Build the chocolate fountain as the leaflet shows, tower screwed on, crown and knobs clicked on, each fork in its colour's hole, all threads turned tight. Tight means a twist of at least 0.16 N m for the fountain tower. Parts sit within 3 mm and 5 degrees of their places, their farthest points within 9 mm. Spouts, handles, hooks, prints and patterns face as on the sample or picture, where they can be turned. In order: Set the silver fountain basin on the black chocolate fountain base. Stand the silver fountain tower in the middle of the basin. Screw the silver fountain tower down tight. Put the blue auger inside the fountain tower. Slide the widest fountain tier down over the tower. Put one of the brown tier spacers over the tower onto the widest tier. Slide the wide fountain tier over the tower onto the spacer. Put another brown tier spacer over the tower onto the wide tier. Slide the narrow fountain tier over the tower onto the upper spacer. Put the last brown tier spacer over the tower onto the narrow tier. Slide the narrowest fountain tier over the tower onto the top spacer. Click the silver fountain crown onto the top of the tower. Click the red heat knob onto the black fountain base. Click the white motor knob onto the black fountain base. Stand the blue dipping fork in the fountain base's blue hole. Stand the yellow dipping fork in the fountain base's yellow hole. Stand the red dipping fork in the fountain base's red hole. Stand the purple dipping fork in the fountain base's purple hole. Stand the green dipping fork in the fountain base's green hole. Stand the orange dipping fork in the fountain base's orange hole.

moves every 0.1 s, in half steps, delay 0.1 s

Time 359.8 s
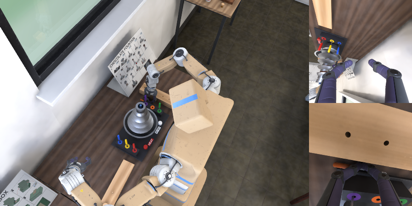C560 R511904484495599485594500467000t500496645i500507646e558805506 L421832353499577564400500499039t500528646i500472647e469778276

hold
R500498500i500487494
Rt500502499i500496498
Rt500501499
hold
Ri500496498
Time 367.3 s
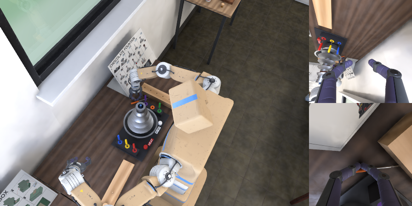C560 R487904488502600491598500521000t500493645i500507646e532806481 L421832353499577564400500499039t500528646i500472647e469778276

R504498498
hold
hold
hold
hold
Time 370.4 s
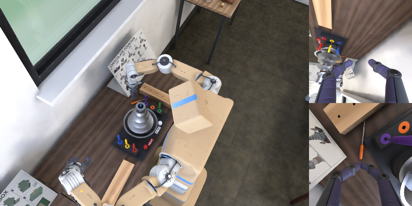C560 R482883483500600500541500409000t500493645i500507646e532794483 L421832353499577564400500499039t500528646i500472647e469778276

hold
hold
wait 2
Rt500499501i500500501
Rt500482506i500517505
Rt500459507i500542506
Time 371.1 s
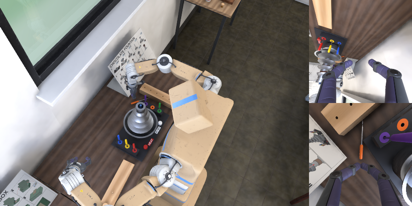C560 R481883483500600500538500407000t500492646i500508647e532793483 L421832353499577564400500499039t500528646i500472647e469778276

Rt500449503i500550503
Rt500458497i500549496
Rt500473494i500533493
Rt500484495i500518495
hold
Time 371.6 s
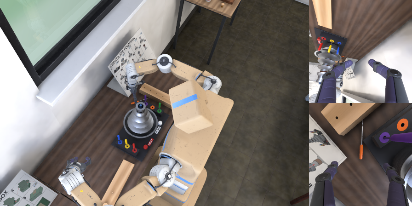C560 R481883483500600500538500407121t500431648i500569648e532793483 L421832353499577564400500499039t500528646i500472647e469778276

hold
Rt500497499
Rt500512500i500488500
hold
Rt500512500i500490500
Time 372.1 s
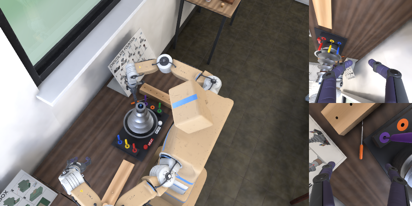C560 R481883483500600500538500407118t500432647i500567647e532793483 L421832353499577564400500499039t500528646i500472647e469778276

Rt500507499i500490499
Rt500506500i500490500
Rt500505500i500489500
Rt500506500i500489500
Rt500507500i500489496
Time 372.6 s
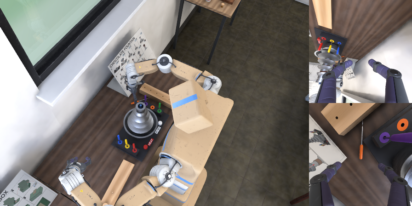C560 R481883483500600500538500407090t500444646i500551647e532793483 L421832353499577564400500499039t500528646i500472647e469778276

Rt500508500i500489492
Rt500508500i500487485
Rt500508497i500489488
Rt500508494i500490492
Rt500508490i500490497
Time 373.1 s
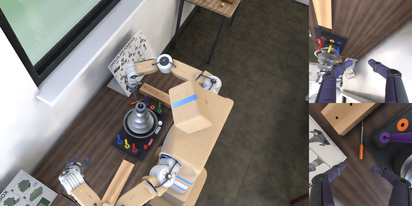C560 R481883483500600500538500407057t500457645i500531632e532793483 L421832353499577564400500499039t500528646i500472647e469778276

Rt500511487i500494499
Rt500510490i500494500
Rt500508494i500496500
Rt500506498
Rt500505500
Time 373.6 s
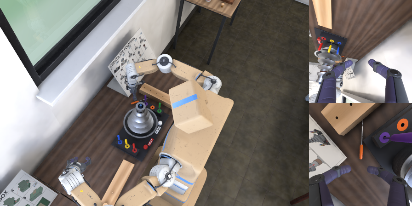C560 R481883483500600500538500407033t500472630i500522631e532793483 L421832353499577564400500499039t500528646i500472647e469778276

Rt500505500
Rt500505499i500497499
Rt500506498i500494497
Rt500499500i500499500
R506498499t500499501i500502501
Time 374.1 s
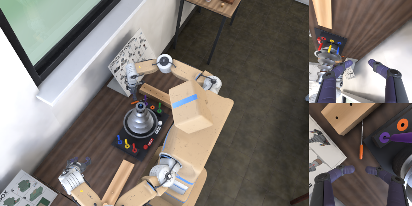C560 R481883483500600500538500407021t500480629i500517629e532793483 L421832353499577564400500499039t500528646i500472647e469778276

R506500499t500499501
hold
R504502500
R504504500i500501500
R505506502
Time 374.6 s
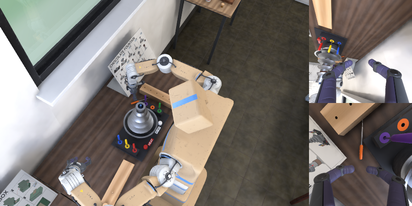C560 R482884483500600500538500407025t500478630i500520631e532793483 L421832353499577564400500499039t500528646i500472647e469778276

R505506502
R507506501
R506508499
R506510499
R506512499
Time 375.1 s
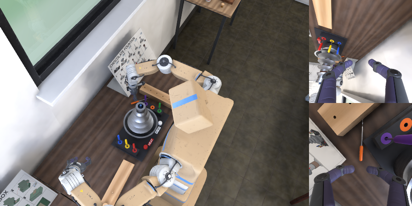C560 R482886483500600500538500407025t500478630i500521631e532795483 L421832353499577564400500499039t500528646i500472647e469778276

R507512501
R507514501
R507516501
R505516502
R505516502
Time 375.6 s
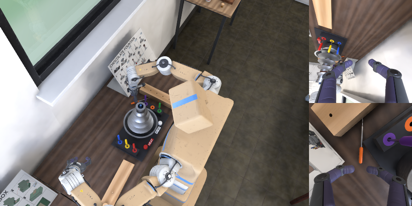C560 R483891483500600500538500407025t500478630i500521631e532797483 L421832353499577564400500499039t500528646i500472647e469778276

R507518501
R507518501
R507516501
R507516501
R507516501
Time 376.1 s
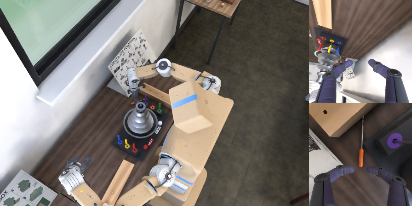C560 R483896483500600500538500407025t500478630i500521631e532801482 L421832353499577564400500499039t500528646i500472647e469778276

R507514501
R507514501
R507512501
R507510501
R505508502
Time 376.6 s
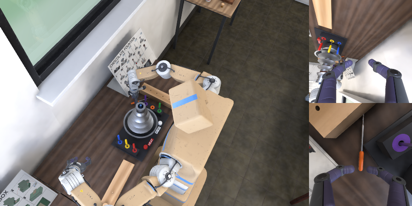C560 R484900483500600500538500407025t500478630i500521631e532804481 L421832353499577564400500499039t500528646i500472647e469778276

R504506500
R506504499
hold
hold
hold
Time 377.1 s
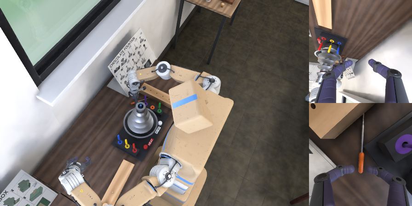C560 R484902484500600500538500407025t500478630i500521631e532805480 L421832353499577564400500499039t500528646i500472647e469778276

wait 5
R501500497500506500500
R496504497500510500500
R494510496500516500500
R493512495501518502500
R497516495
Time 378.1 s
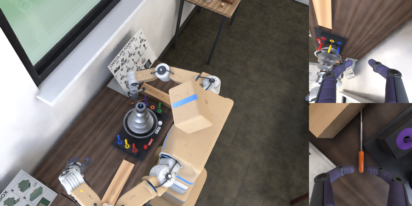C560 R483903483500600500533500406025t500478630i500521631e530807476 L421832353499577564400500499039t500528646i500472647e469778276

R501514497500504500500
R504510500
R504506500
hold
hold
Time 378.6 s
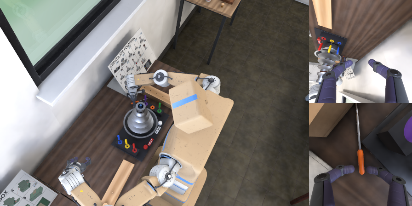C560 R481907483500600500526500404025t500478630i500521631e529812470 L421832353499577564400500499039t500528646i500472647e469778276

R506496499
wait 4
R509496500
hold
R508494498
hold
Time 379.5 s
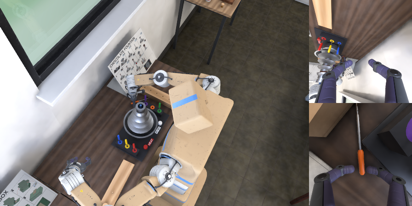C560 R481908483500600500526500404025t500478630i500521631e529812470 L421832353499577564400500499039t500528646i500472647e469778276

hold
hold
R506498499
R506500499
R508502498
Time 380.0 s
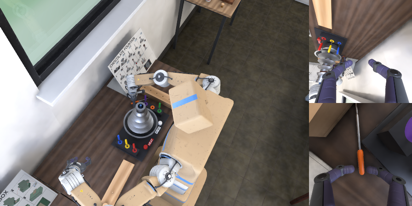C560 R481908483500600500526500404025t500478630i500521631e529811470 L421832353499577564400500499039t500528646i500472647e469778276

R508504498
R507504501
R506504499
R506496499
hold
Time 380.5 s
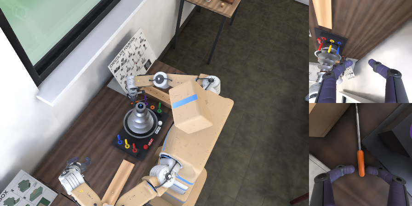C560 R482909483500600500526500404025t500479629i500521630e528813468 L421832353499577564400500499039t500528646i500472647e469778276

hold
hold
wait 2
Rt500505500i500495500
hold
Ri500495500
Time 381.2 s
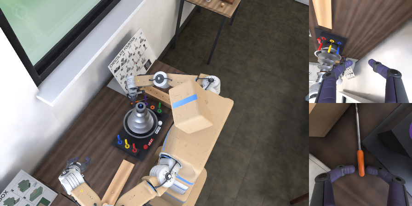C560 R481909483500600500526500404021t500481630i500519630e529813468 L421832353499577564400500499039t500528646i500472647e469778276

Rt500503500i500495500
Ri500495500
Rt500502500i500495500
Rt500503500i500495500
Rt500499500i500499500
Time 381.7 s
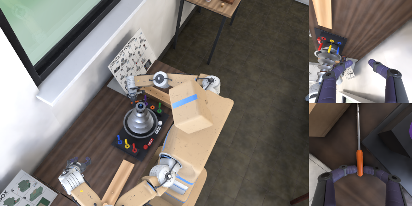C560 R481909483500600500526500404010t500485630i500512631e529813468 L421832353499577564400500499039t500528646i500472647e469778276

Rt500501499i500497498
Rt500503498i500495497
hold
Rt500504498i500495497
hold
